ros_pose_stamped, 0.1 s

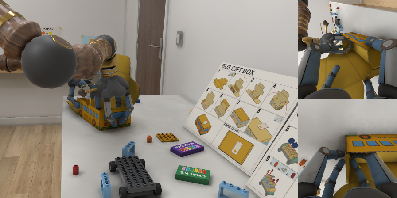R 659 -189 32, 21 4 -98, 67 72 17, 25, tips 0 -23 175, 22 4 175, 3 22 176, -20 -2 175. L 633 -2 113, 9 -93 -35, -63 21 -74, 121, tips 0 89 179, 52 0 177, 0 -52 177, -110 -7 177. Base. Camera 190 -1131 371, 53 82 -23, 84 -53 6
right_pose: {position: {x: 0.6589, y: -0.1894, z: 0.0320}, orientation: {x: 0.370, y: 0.923, z: 0.058, w: 0.090}}
right_gripper: {position: 0.0253}
right_thumb: {thumb_x: 0.0000, thumb_y: -0.0227, thumb_z: 0.1755}
right_index: {index_x: 0.0216, index_y: 0.0039, index_z: 0.1752}
right_middle: {middle_x: 0.0033, middle_y: 0.0222, middle_z: 0.1761}
right_ring: {ring_x: -0.0201, ring_y: -0.0025, ring_z: 0.1749}
left_pose: {position: {x: 0.6329, y: -0.0025, z: 0.1135}, orientation: {x: 0.301, y: -0.763, z: 0.550, w: 0.158}}
left_gripper: {position: 0.1211}
left_thumb: {thumb_x: 0.0000, thumb_y: 0.0889, thumb_z: 0.1792}
left_index: {index_x: 0.0516, index_y: -0.0001, index_z: 0.1768}
left_middle: {middle_x: -0.0001, middle_y: -0.0518, middle_z: 0.1769}
left_ring: {ring_x: -0.1100, ring_y: -0.0074, ring_z: 0.1773}
base: {forward: 0.0000, left: 0.0000, turn_left: 0.000}

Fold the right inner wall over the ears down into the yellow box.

right_pose: {position: {x: 0.6589, y: -0.1900, z: 0.0332}, orientation: {x: 0.371, y: 0.923, z: 0.057, w: 0.090}}
right_gripper: {position: 0.0466}
right_thumb: {thumb_x: 0.0000, thumb_y: -0.0348, thumb_z: 0.1783}
right_index: {index_x: 0.0346, index_y: -0.0001, index_z: 0.1792}
right_middle: {middle_x: 0.0003, middle_y: 0.0312, middle_z: 0.1781}
right_ring: {ring_x: -0.0331, ring_y: 0.0005, ring_z: 0.1789}
left_pose: {position: {x: 0.6337, y: -0.0027, z: 0.1125}, orientation: {x: 0.300, y: -0.761, z: 0.553, w: 0.155}}
left_gripper: {position: 0.1057}
left_thumb: {thumb_x: -0.0010, thumb_y: 0.0810, thumb_z: 0.1799}
left_index: {index_x: 0.0506, index_y: 0.0000, index_z: 0.1768}
left_middle: {middle_x: -0.0001, middle_y: -0.0508, middle_z: 0.1769}
left_ring: {ring_x: -0.0940, ring_y: -0.0004, ring_z: 0.1823}
base: {forward: -0.0001, left: 0.0000, turn_left: -0.001}
